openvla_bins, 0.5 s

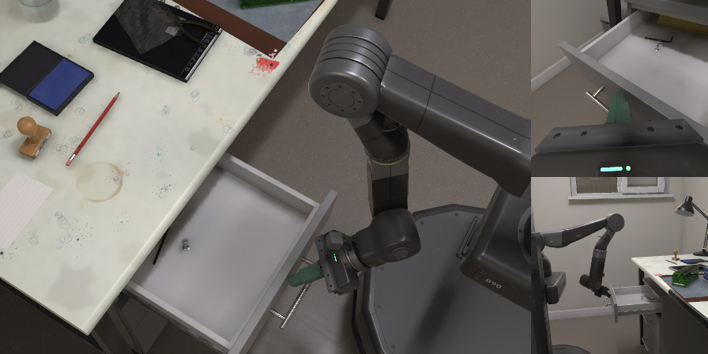R 60 202 1232, -79 42 45, -20 -86 46, 0. Camera 1243, 5 -47 -88

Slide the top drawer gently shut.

80 103 140 126 124 145 0
